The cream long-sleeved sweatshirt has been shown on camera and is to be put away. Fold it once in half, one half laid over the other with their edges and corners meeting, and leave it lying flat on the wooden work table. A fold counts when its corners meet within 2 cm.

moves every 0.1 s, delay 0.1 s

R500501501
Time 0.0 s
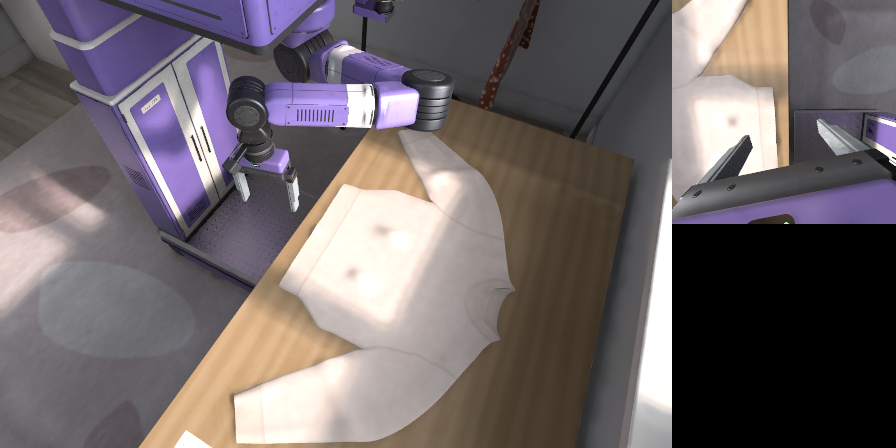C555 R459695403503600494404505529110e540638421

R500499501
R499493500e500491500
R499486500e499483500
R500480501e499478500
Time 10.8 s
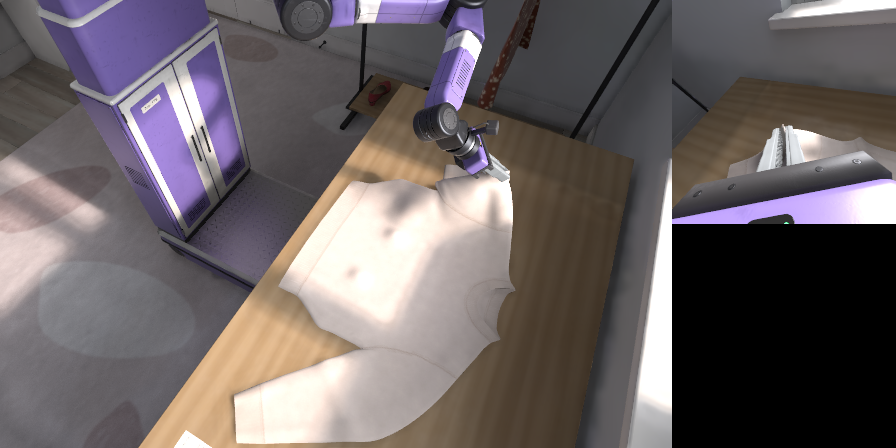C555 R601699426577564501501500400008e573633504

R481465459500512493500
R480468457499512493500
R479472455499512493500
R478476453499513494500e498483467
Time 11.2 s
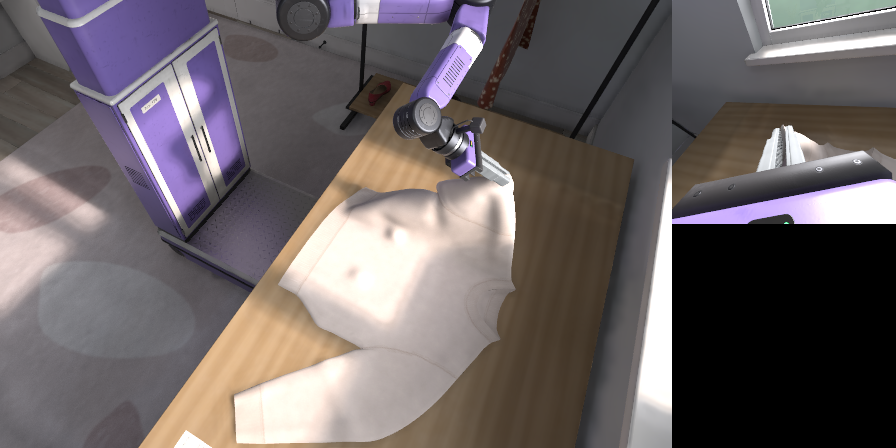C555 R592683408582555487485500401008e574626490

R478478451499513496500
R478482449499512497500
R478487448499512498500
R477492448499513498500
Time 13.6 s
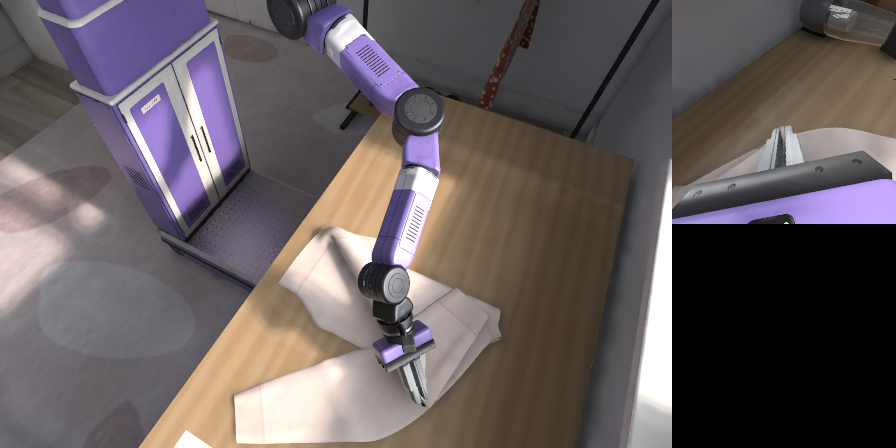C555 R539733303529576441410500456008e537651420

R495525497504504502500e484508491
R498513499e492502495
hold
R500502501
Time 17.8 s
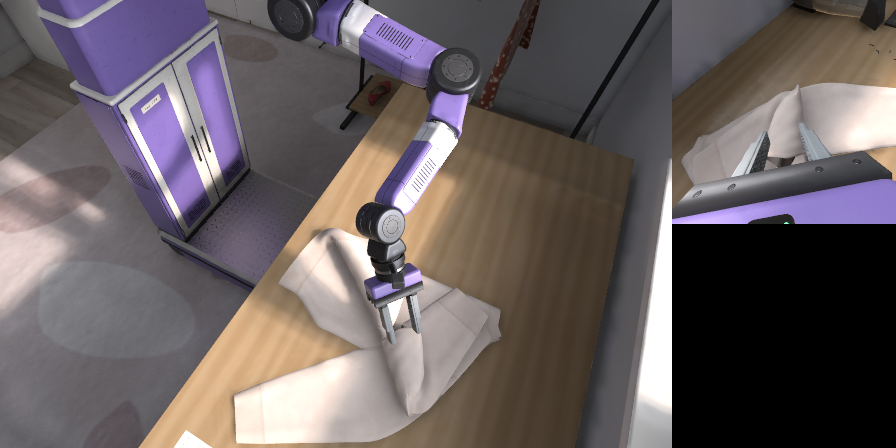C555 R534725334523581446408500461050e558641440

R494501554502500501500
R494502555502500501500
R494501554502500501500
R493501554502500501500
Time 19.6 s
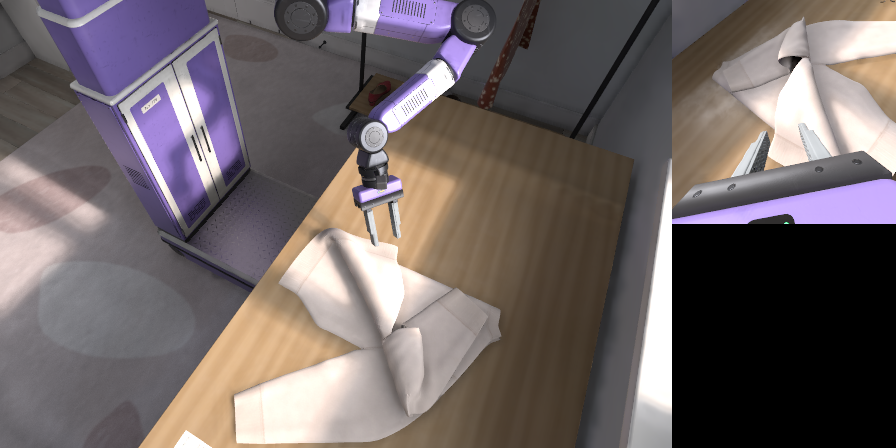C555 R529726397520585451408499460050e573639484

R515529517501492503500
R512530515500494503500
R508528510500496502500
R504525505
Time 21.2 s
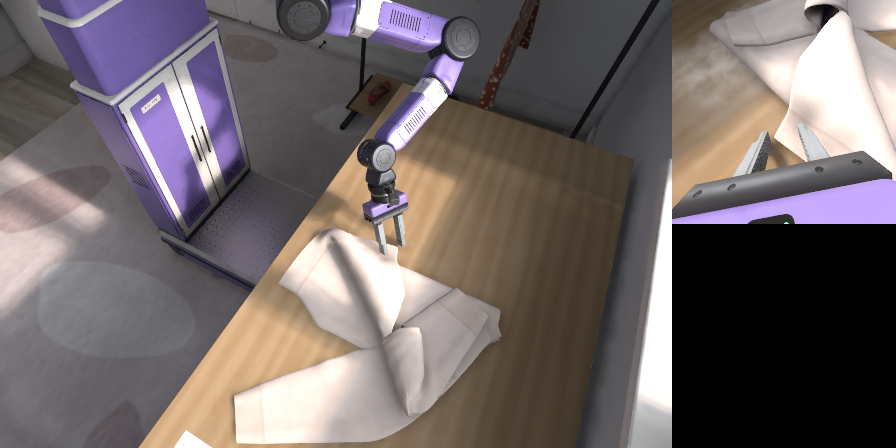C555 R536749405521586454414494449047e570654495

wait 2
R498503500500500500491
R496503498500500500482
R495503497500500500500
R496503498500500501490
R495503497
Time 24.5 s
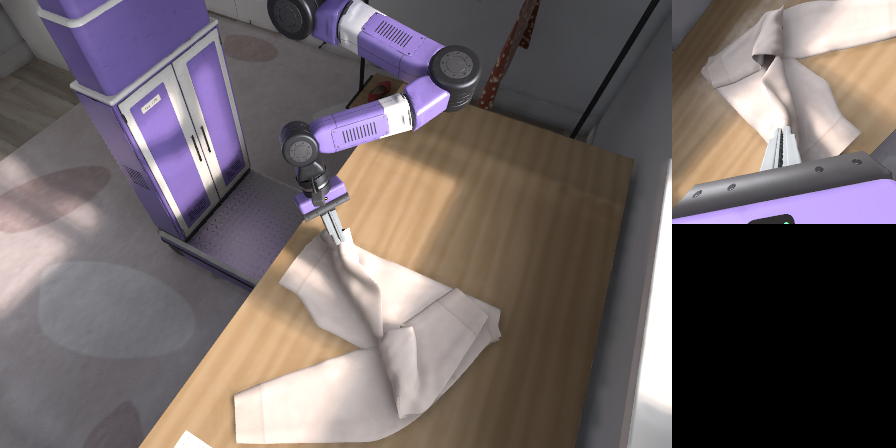C555 R496715389532591475412518456002e554638433

R460519485507501492500e445495448
R463520486507501492500e443497456
R468524489506501493500e449498466
R473527490504501495500e456506476
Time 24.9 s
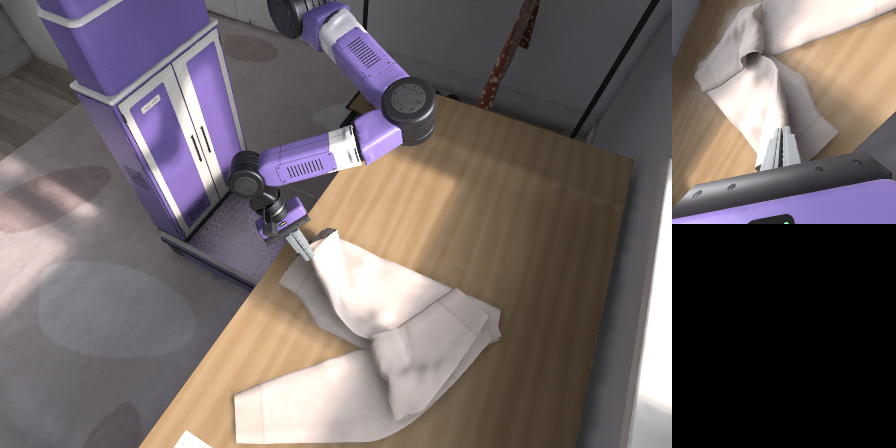C555 R479723382543589484415534461002e529638411

R480529492502501496500e468515486
R485529495501502497500e473517491
R487529496501502497500
R488529496501501497500
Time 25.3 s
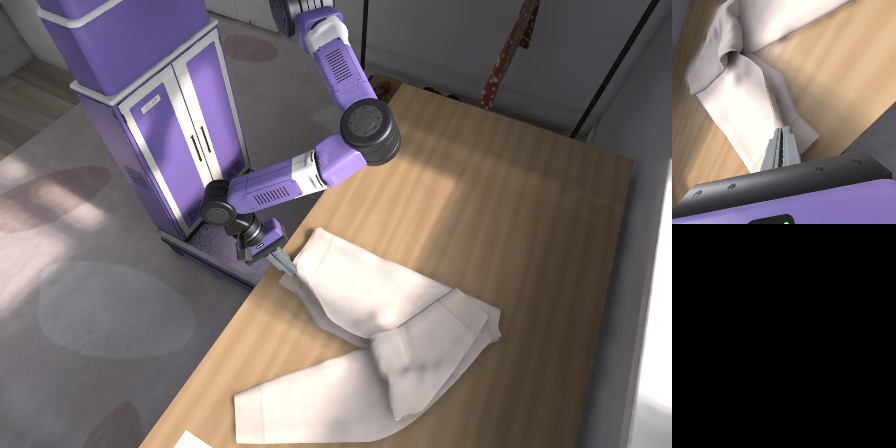C555 R469735379549586488417543464002e512644403

R490525497501501497500
R492519498501501498500
R496511499
R499504500
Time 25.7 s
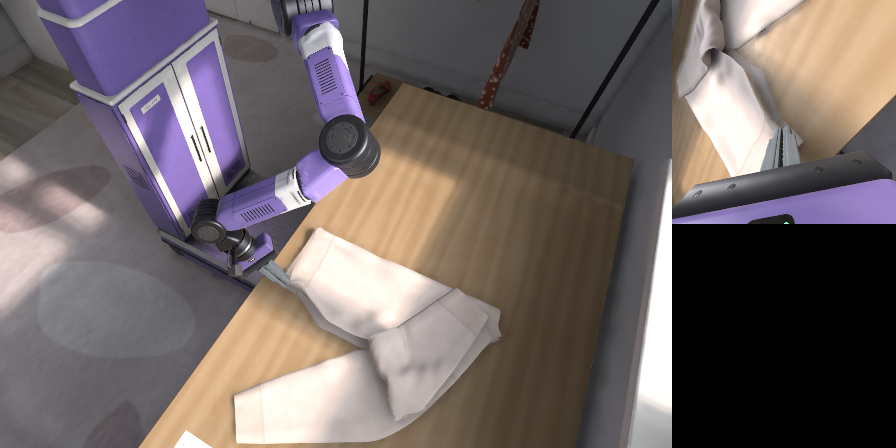C555 R465745377553584489419547466002e503651402

hold
hold
hold
hold
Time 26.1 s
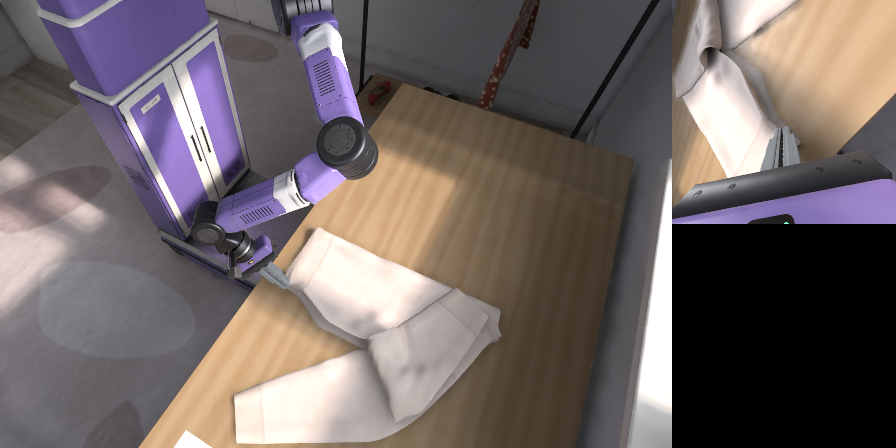C555 R465746377553584488418547466002e503652402

R500501502
hold
hold
hold
R495500499
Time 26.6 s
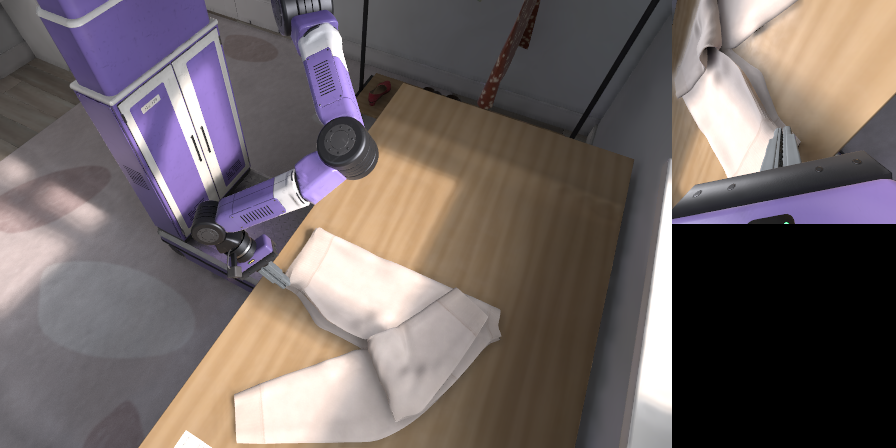C555 R465746377553584488418547466002e503652402

R490500498500500500518
hold
R497501500
hold
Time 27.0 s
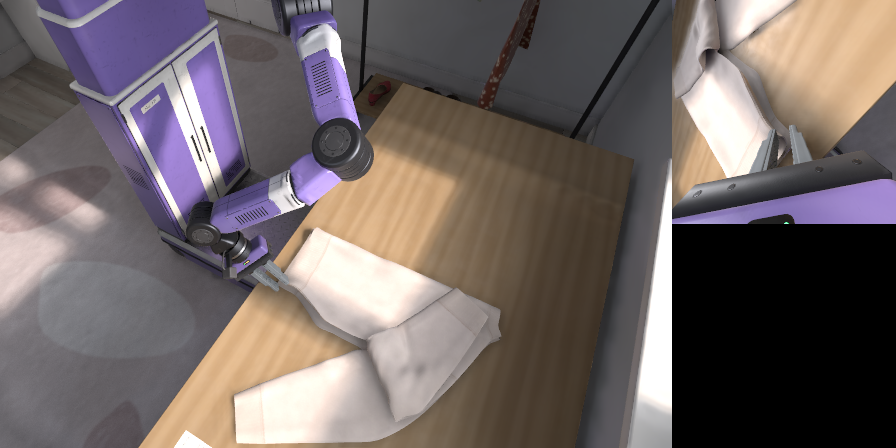C555 R462746377553584489418547466020e500652402

R500500500
R500500500499500502500
R499500500498500504500
R499501500498500504500
R498501500498500505503
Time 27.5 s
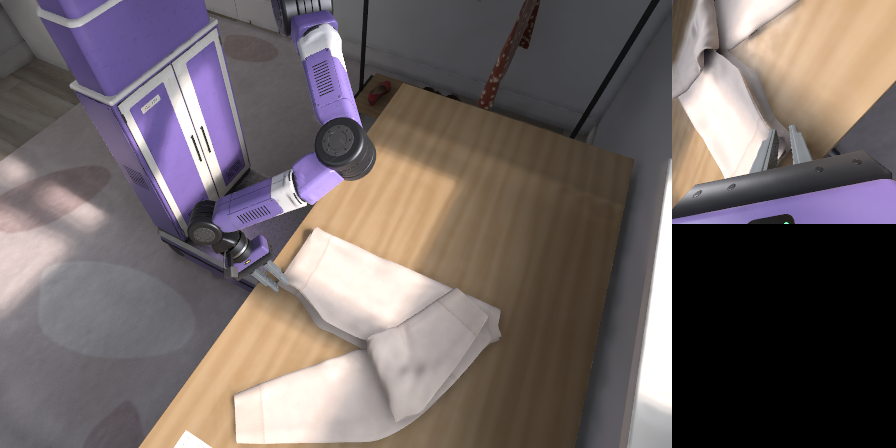C555 R462746377551585487417544465020e502652402

R498501500498500505500
R498500500498500505500
R498501500497500505500
R499501500497500505500
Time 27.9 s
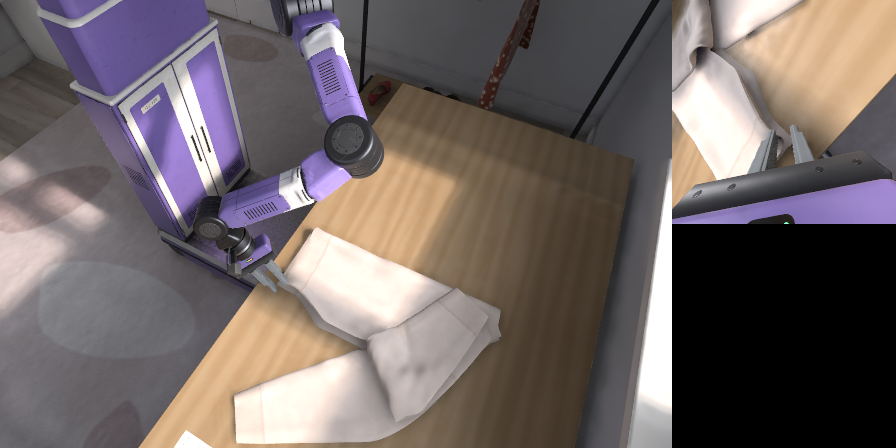C555 R461746376544588485414537464023e506652403

R498501500498500506500
R497501499498500506500e512495503
R496501499497500506503
R496501499497500507500
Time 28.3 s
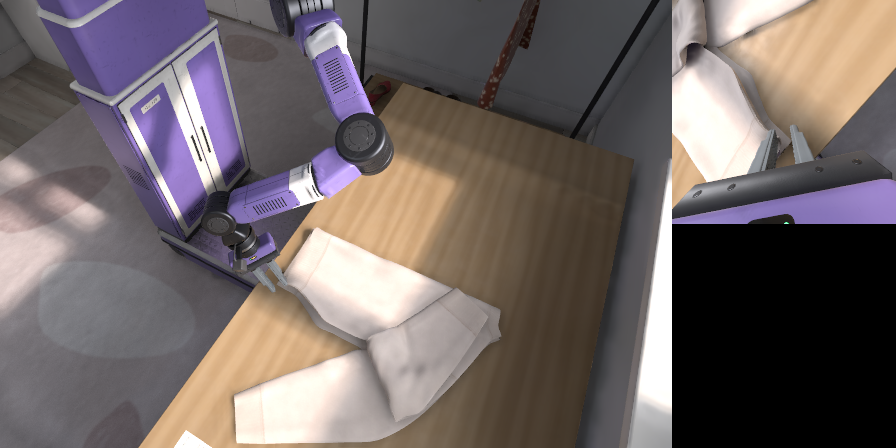C555 R460746376537591482412529463023e511651405

R494501498497500507500
R493501498497500507500
R492501498496500508500
R493501498496500508503
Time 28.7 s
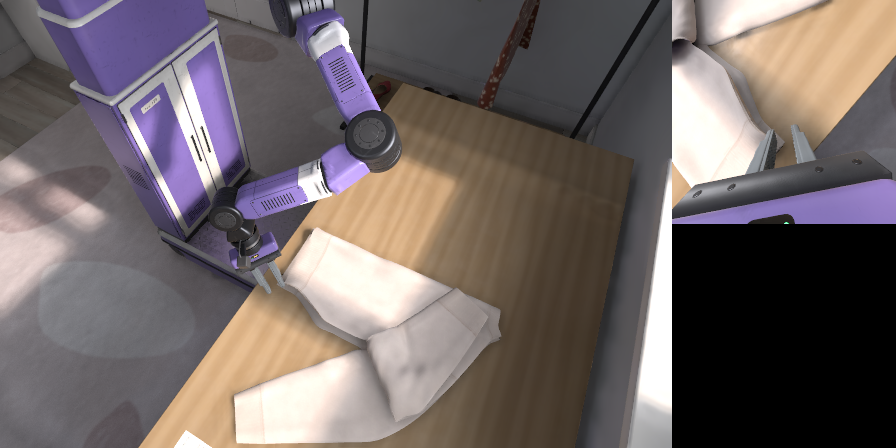C555 R458747375527594478409517462026e516652407

R493501498496500508500
R493497497497500508506
R492484497498500506500
R495470496498500503507
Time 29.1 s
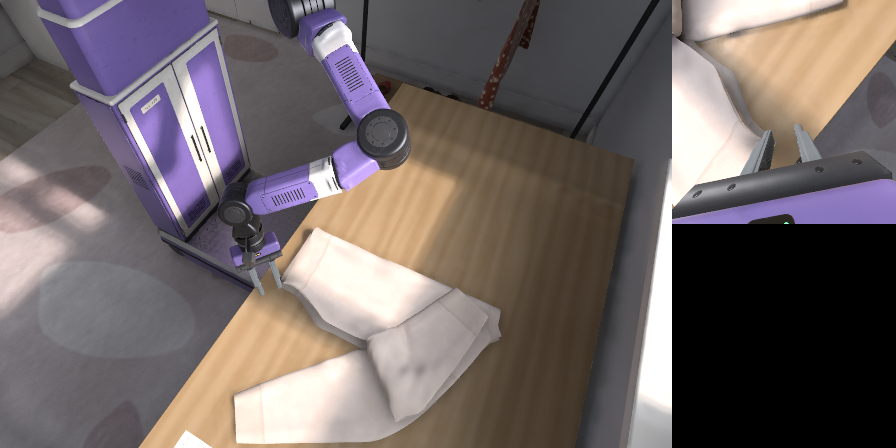C555 R454746374515595473408504461035e522654410

R507463494498499501500
R521462490498498500505e518469504
R535470487497497499500
R545478485497497498504
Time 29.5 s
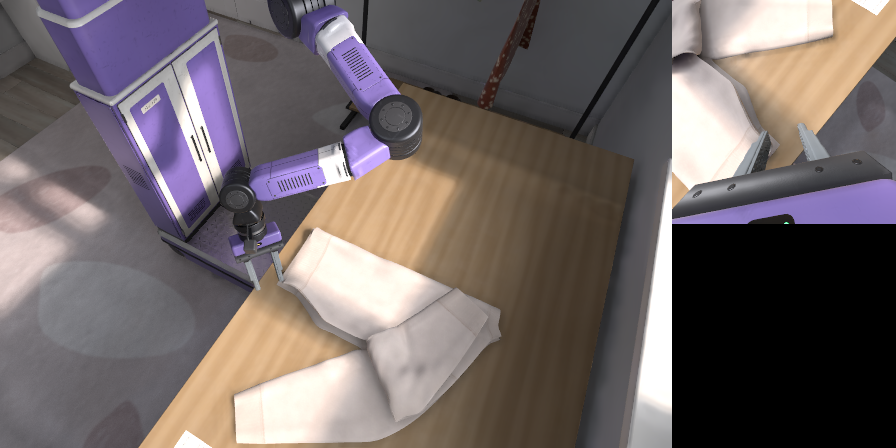C555 R457731371513595470408500460047e528644411

R549483484497497498500
R550485484496497498504
R552488486496497498500
R553490489497497499500e527484526
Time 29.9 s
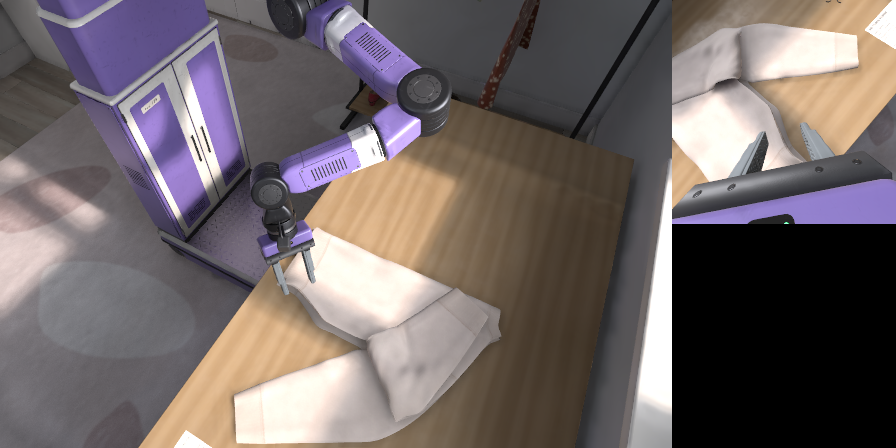C555 R478723363517592466410500456055e541637420

R554494491497494498500e524487525
R555497492497492497503e520492523
R555501493497492498500e519495524
R555503495497492498500e518495524
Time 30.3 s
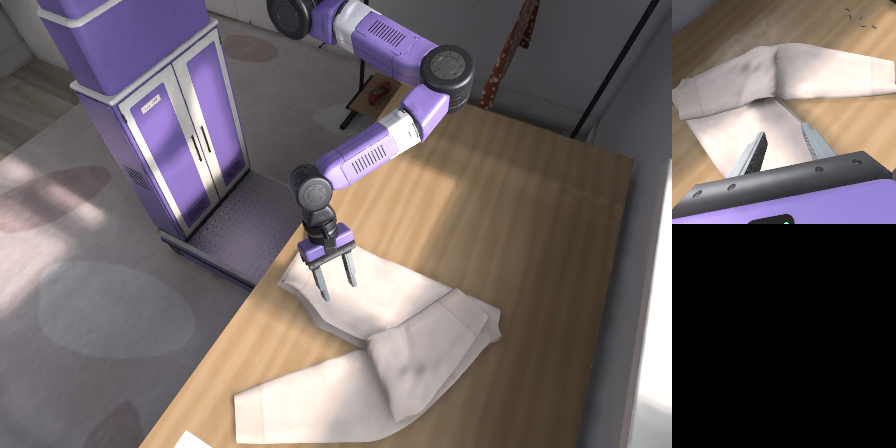C555 R502720358522590464414501449058e552632430

R556504496497492497500e516496523
R555504497497493497503e514498522
R555504497497493498500e512498520
R555505497498492498500
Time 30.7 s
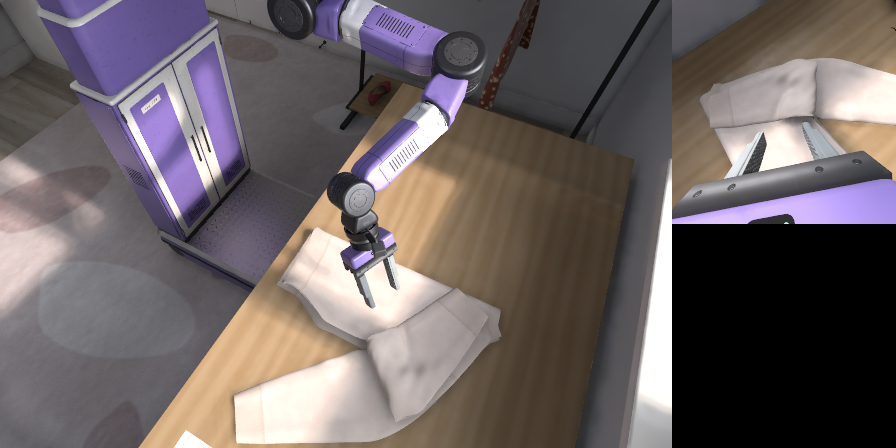C555 R526721355529588463421501439061e559632440

R555504496498492498500
R554504496497493498500
R552504497497493497500
R547504498497494497503
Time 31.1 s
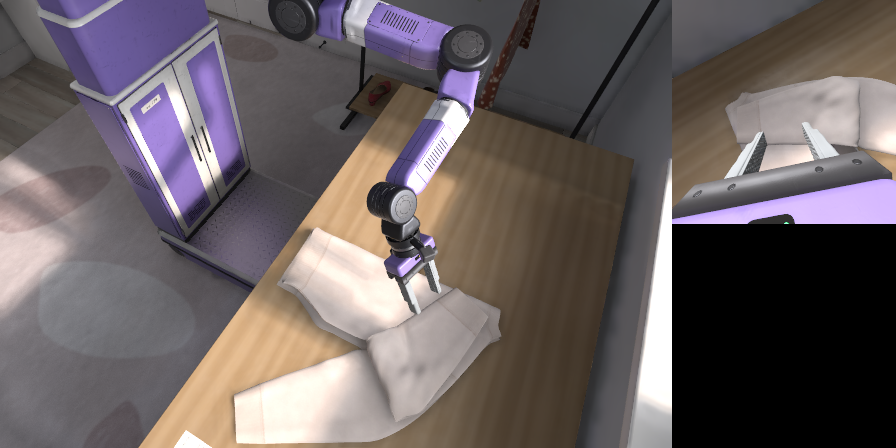C555 R550723353536586464428500430061e563633448

R536503498498495498500e503500507
R526502499499496499500e501498502
R512501499e501497502
R503501500
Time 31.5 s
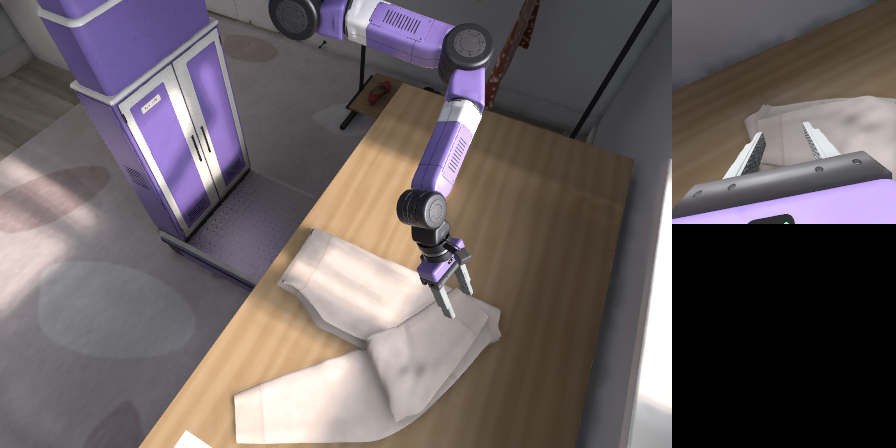C555 R567724352541584464434500425064e564634450

hold
hold
hold
hold
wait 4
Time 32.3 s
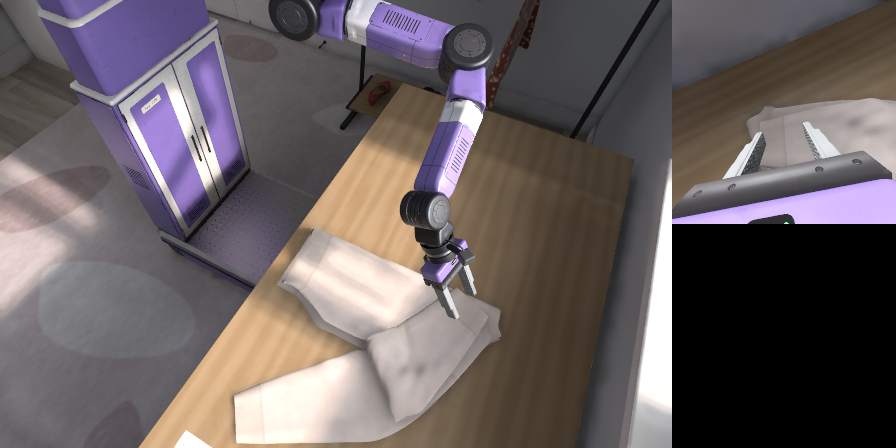C555 R568724352541584464434500425064e565634450

R505507503500502500500
R511514507501505500500
R517521511501507500500
R520525513501508500500
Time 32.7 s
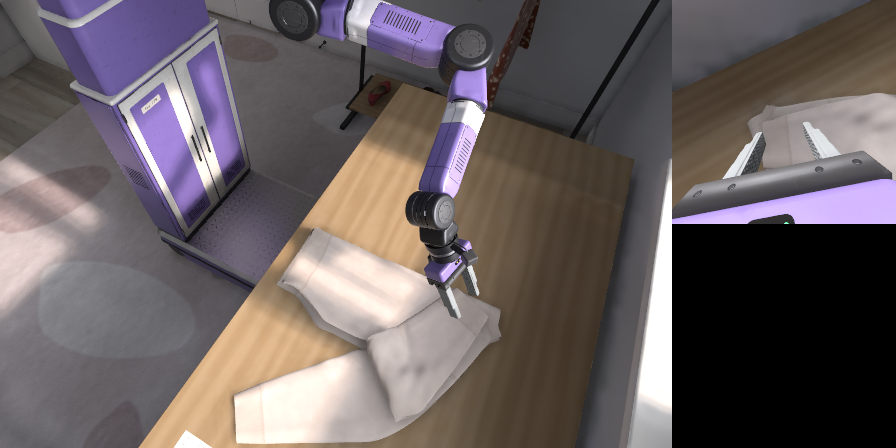C555 R571728354539584463431501428064e565635452

R517527511501506500500
R510526508501504500500
R505523504
R502520502
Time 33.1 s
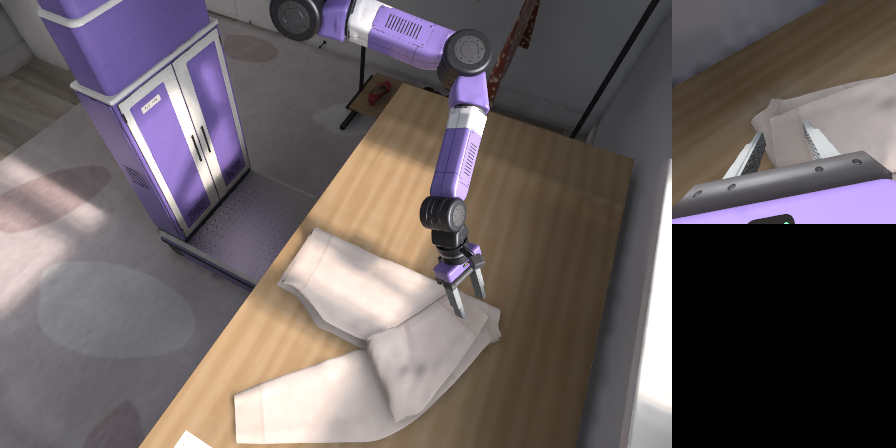C555 R578739357536585462425502434064e567641457

R500518500
R499515500
R499509500
hold
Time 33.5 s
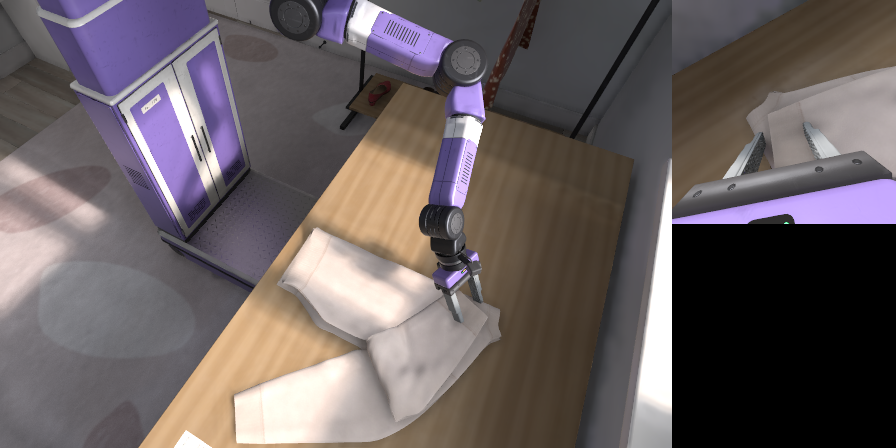C555 R578746358536585461425502434064e565646457

hold
hold
R497503498500500500490
R494503496500500499490e498497493
R493503495501500499490
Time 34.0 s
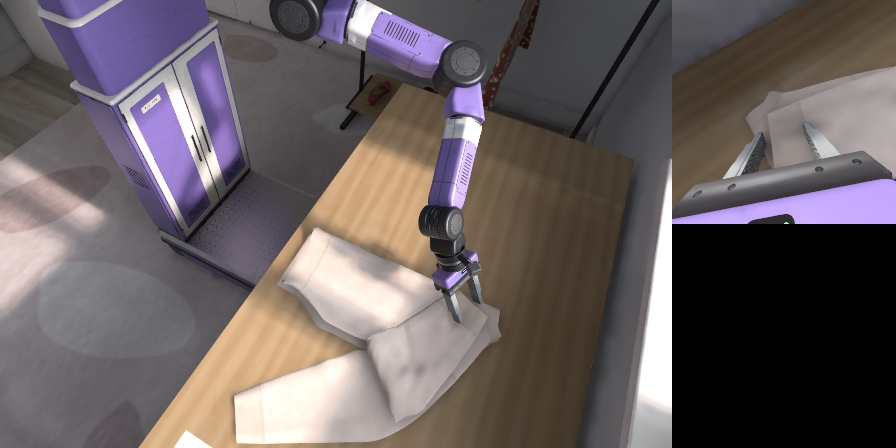C555 R578746357536585461425502434064e565647457

R493503495501500499490
R493502496501500499490
R492502495501500499490
R493503495501500500490
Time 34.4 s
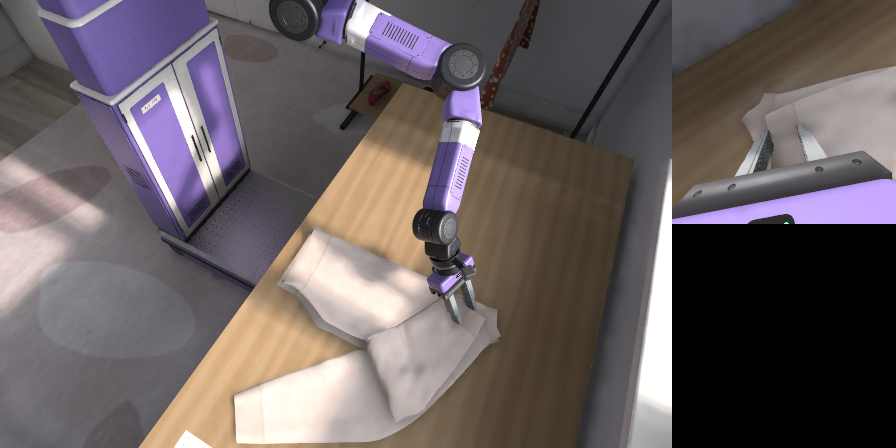C555 R575746355538584462425503434042e564646454

R493503495501500500490
R494503497501500500490
R495503497500501500490
R497503499500501500490
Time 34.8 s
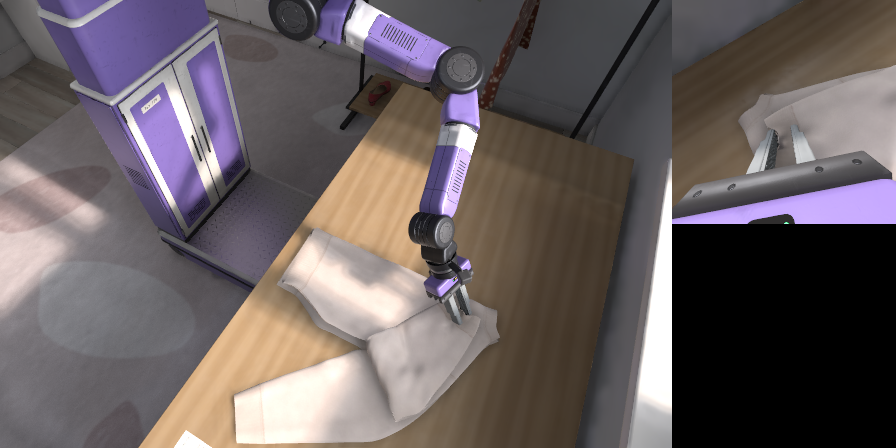C555 R573746353538584462425504434023e563647451

R497503500500500501490
R497504500501500501492
R497504500501500501493
R497503500500500500500
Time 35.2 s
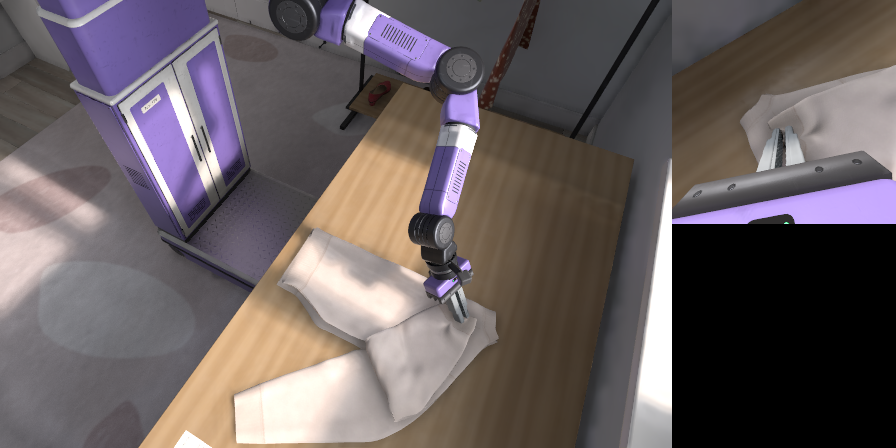C555 R573746353538584462425504434008e563647451

hold
hold
hold
R495493498500501501500
R492481495
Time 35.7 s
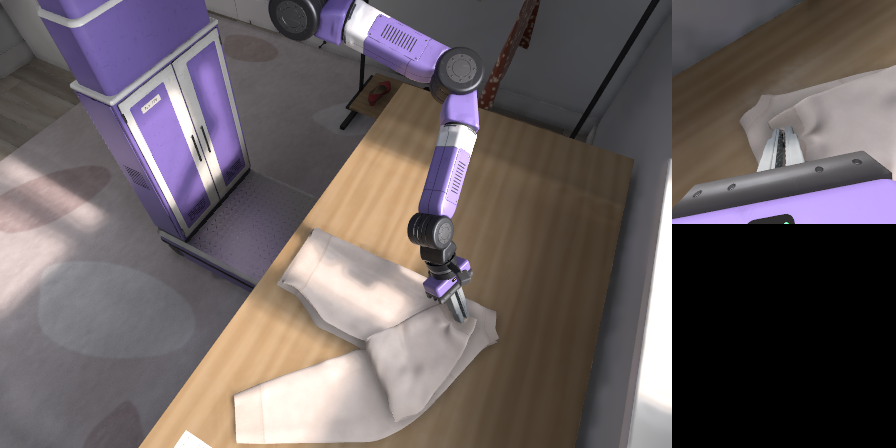C555 R573746353539584462425505434007e563647451

R489468491499502501500
R489461489499503501495
R493473493
R497491498
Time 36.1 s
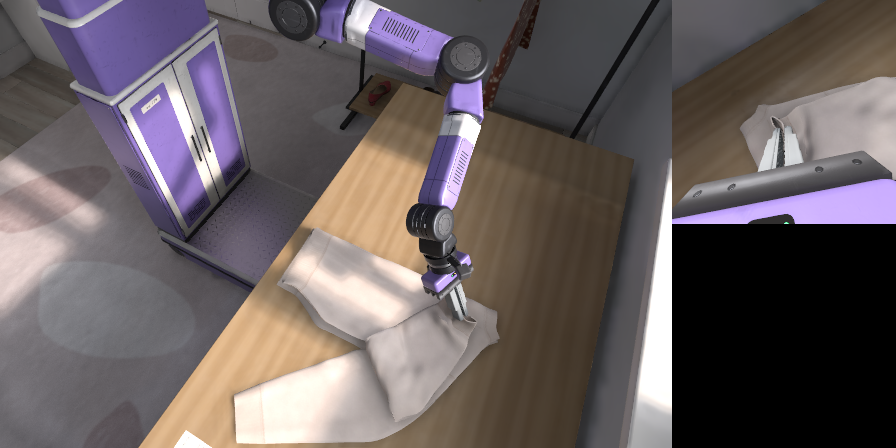C555 R569734350536584460423503436004e564639450

hold
hold
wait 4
R496490498499501500500
R493478494
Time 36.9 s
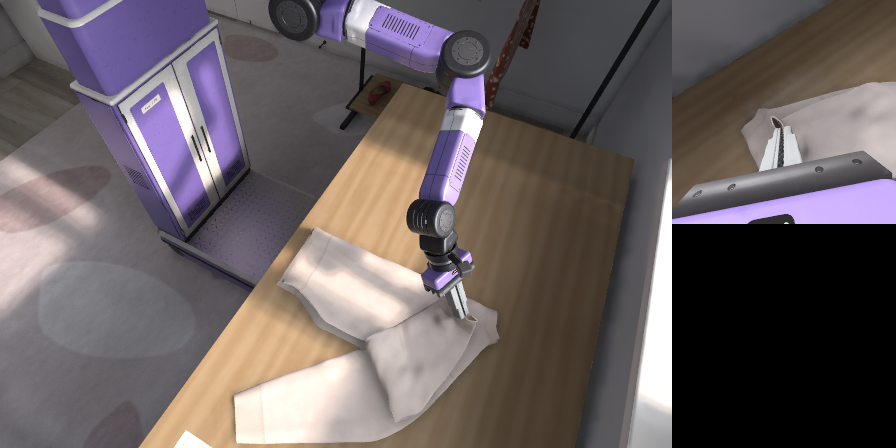C555 R569731349536584460423503436004e564638450

R489466490499502501500e500473496
R485459485499503501500
R480457481499503501500
R475459477499503501500
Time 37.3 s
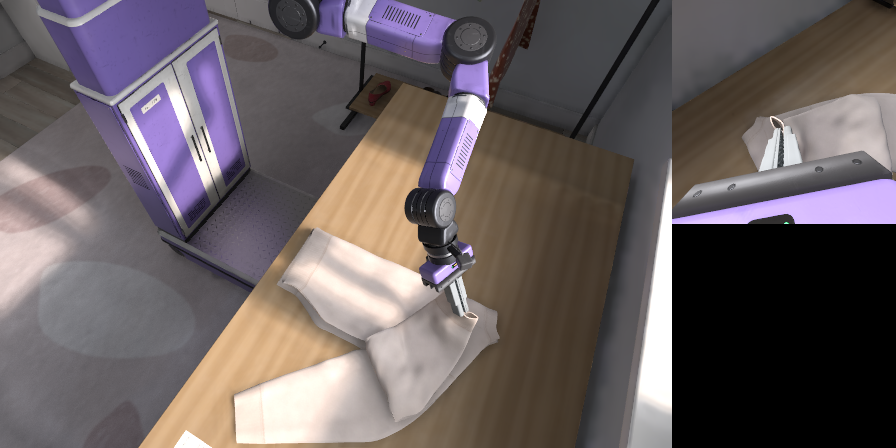C555 R564717345534584458421501439004e564628449

R471462473498504500500
R468467470497506499500
R466472468497507498500e484486475
R465475466497506498500e481486473
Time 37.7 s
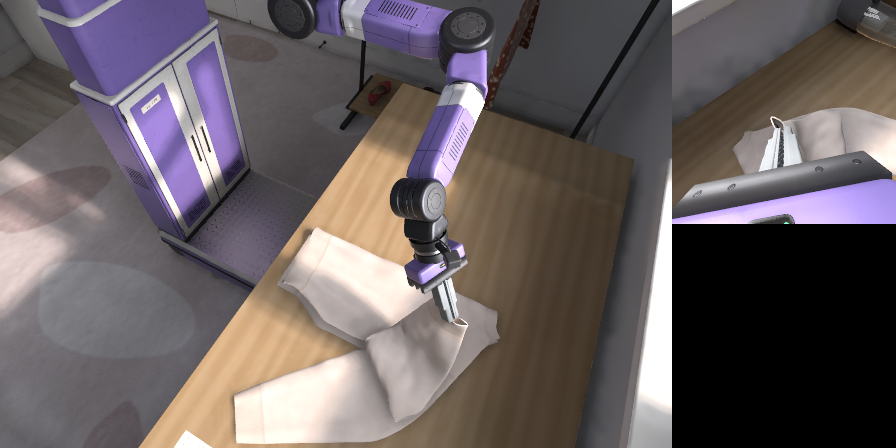C555 R552701334531583454417500444004e560621441

R463477466498505499500e479489472
R463478466498506499500e478492472
R461482467497506499500e477494473
R459486467497506498500e475497473
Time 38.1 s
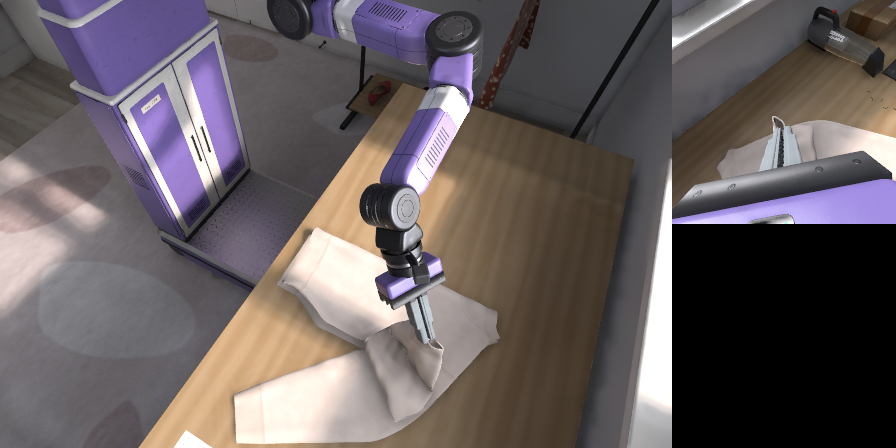C555 R536690319529581449413500451004e550616429

R456492469498506497500e471498471
R454500471499507496500
R453507474500507495500
R453513477500506495500
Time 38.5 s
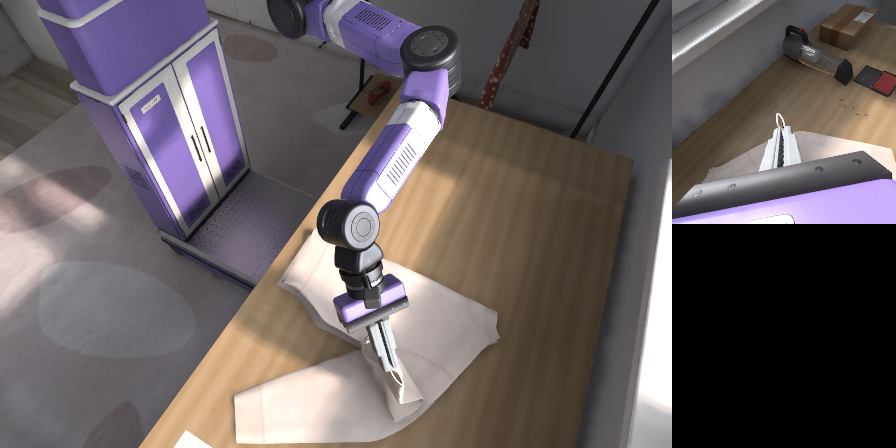C555 R517687305527579444409502459004e537617417

R454518480501506495500
R455521481501507495500
R454522482501507495500e458512477
R454522483500506494500
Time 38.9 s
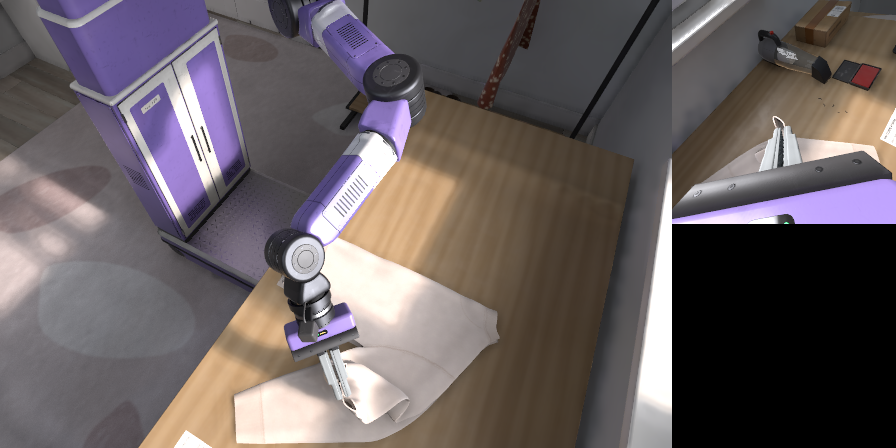C555 R496694296527578443406510468004e521623406

R455524485500506494500
R456528488501507494500
R459533493502506494500
R462537498502504494500
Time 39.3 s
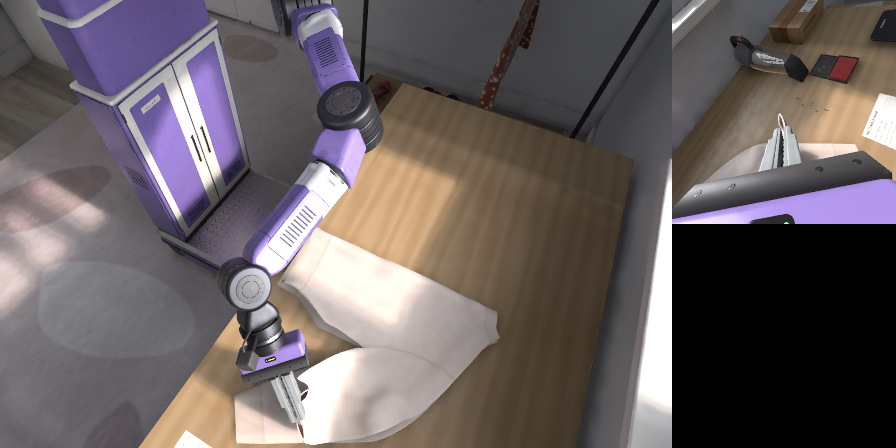C555 R476705289529576442404519477004e501631398

R466540504502502494500
R470542508502502493500e458524499
R474542509502502493500e458524502
R477540510502502494500
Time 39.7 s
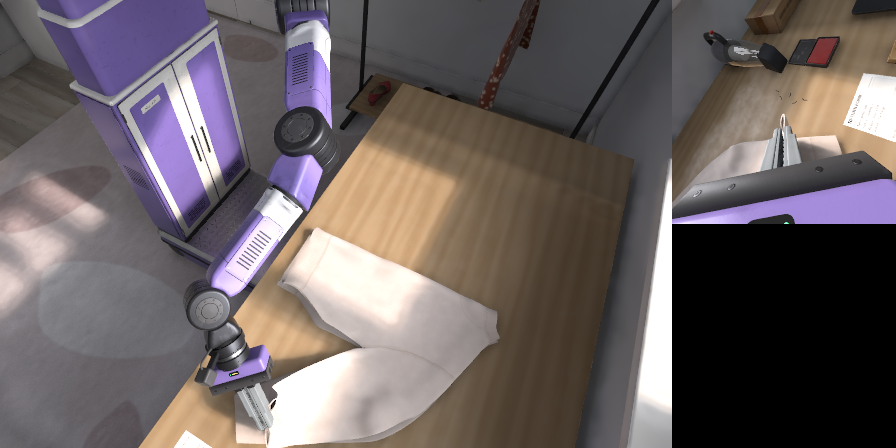C555 R463720290532576443405527482004e481643397

R480538511503501495500
R483534510503500496500
R487526508
R491518506501499498500
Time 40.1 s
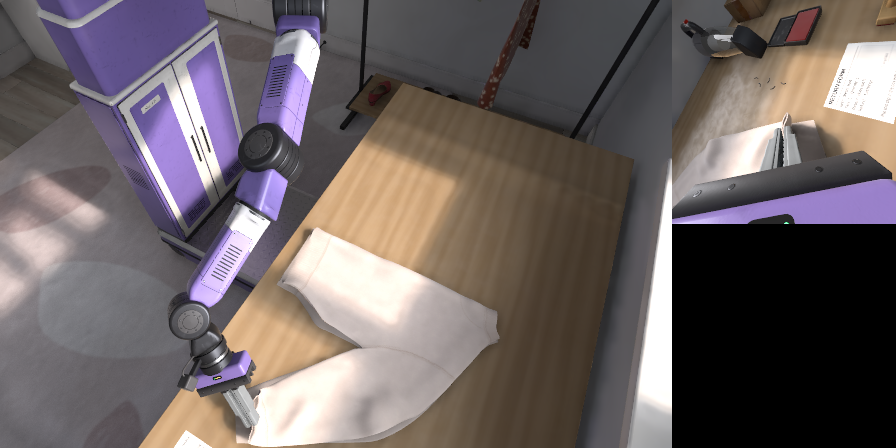C555 R452739294538575446408536485004e462656401

R495513505e457519517
Re474511512
hold
hold
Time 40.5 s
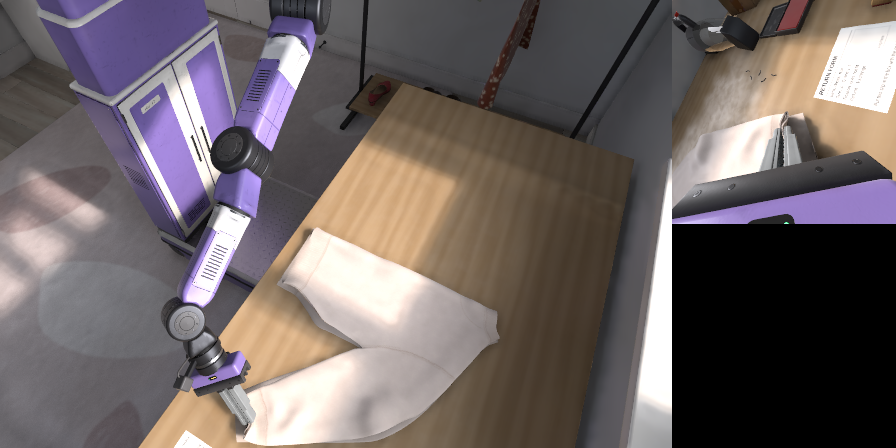C555 R450744296540575447409538485004e448663408

hold
R498502501e511496493
R498502502501500501516e520492490
Re516493492
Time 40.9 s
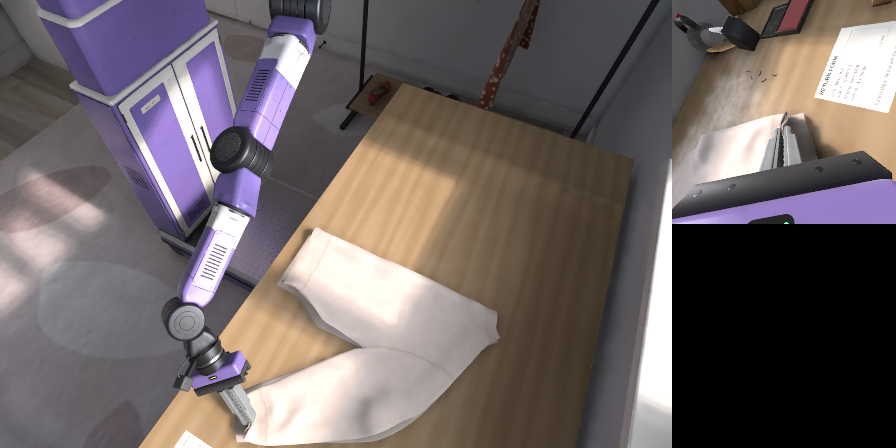C555 R450744296540574447409539485004e449663407

R500502501
hold
hold
R499500500499500502500
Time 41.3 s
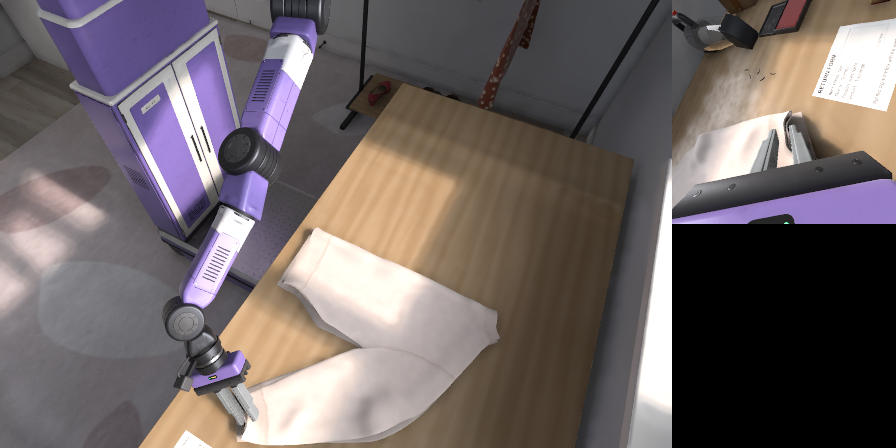C555 R450745297540575447409538485020e453661405

R498501500499500504500
R500501500499500505500
R498502500499500505503
R499501499499500505500
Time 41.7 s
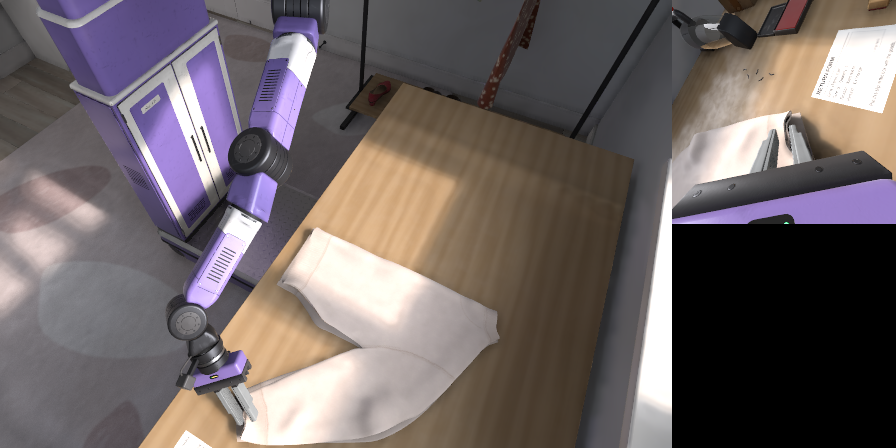C555 R449745297536576447407533485020e460659403

R497501500499500506500
R498501500499500506500
R496502500499500506500
R495502499499500506500
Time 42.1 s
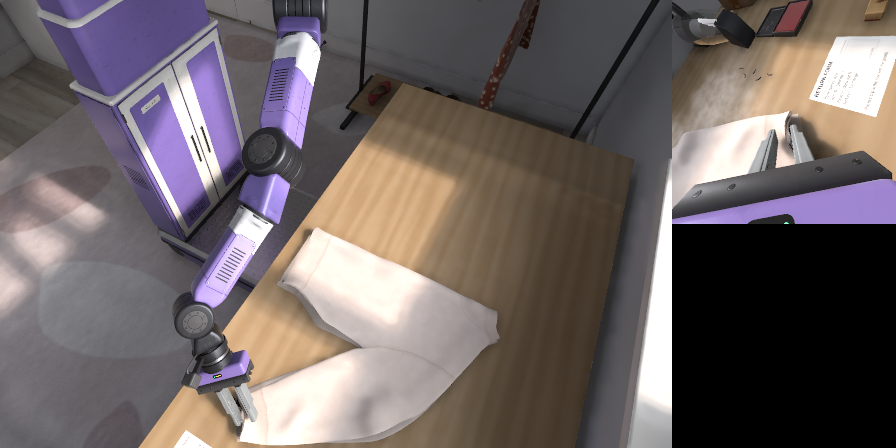C555 R448745297530578446405525484023e467658401

R493502499499500507504
R492501499498500508500
R490501499498500508500
R489501498499500508500
